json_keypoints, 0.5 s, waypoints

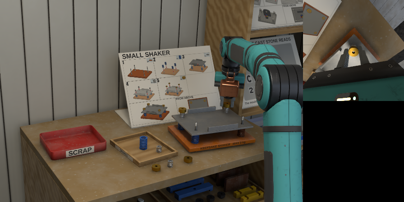R 656 -512 105, 0 0 -100, -81 -59 0, 29. Camera -315 905 762, 65 -67 -36, -71 -71 3
{"arm": {"points": [655.4, -511.8, 225.4, 675.4, -497.4, 105.4, 636.0, -526.4, 105.4]}}

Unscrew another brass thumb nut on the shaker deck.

{"arm": {"points": [655.9, -511.0, 225.7, 686.3, -510.2, 105.7, 625.5, -512.5, 105.7]}}
